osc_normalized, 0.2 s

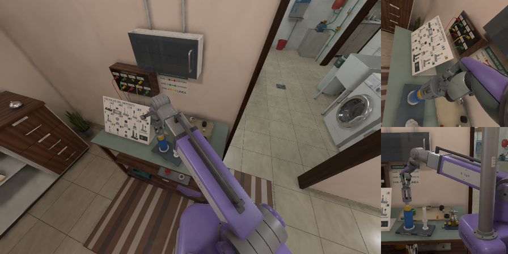R 539 409 315, -1 -1 -100, 81 58 -1, 8, tips 15 36 122, 24 60 122, 6 58 123, -8 29 64, -17 31 57. Base. Head 4 49. Camera 33 178 863, 65 4 -76, 7 -100 0

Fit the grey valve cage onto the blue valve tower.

[-0.002, -0.005, -0.119, 0.000, 0.000, 0.000, 0.99, 0.000, 0.000, 0.000, 0.000, 0.000, 0.000, 0.000, 0.000, 0.000, 0.000, 0.000, 0.000, 0.000, 0.000, 0.000, 0.000, 0.000, 0.000, 0.000, 0.000]
